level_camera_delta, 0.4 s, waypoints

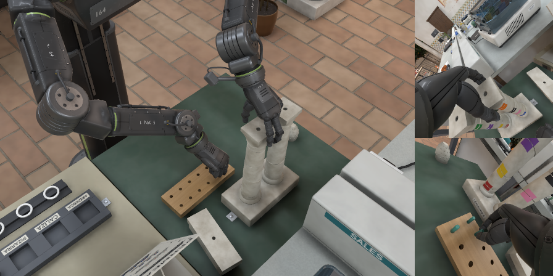R 23 1021 719, 0 100 0, 93 0 -37, 0, tips 13 33 104, 14 49 105, 5 37 60, -8 34 53, -18 33 48. L 111 758 645, -1 100 0, -66 -1 75, 71, tips 12 2 104, 20 -81 106, 6 -81 105, -8 -34 53, -18 -33 47. Base. Camera 1067, 0 77 63, 100 0 0

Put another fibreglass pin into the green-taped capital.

R501457500501500499500t501510497i501490497m500500496r500500498l500500498 L509464514500500499488t500494501i500505500m500505500r500500501l501500503 B500500500
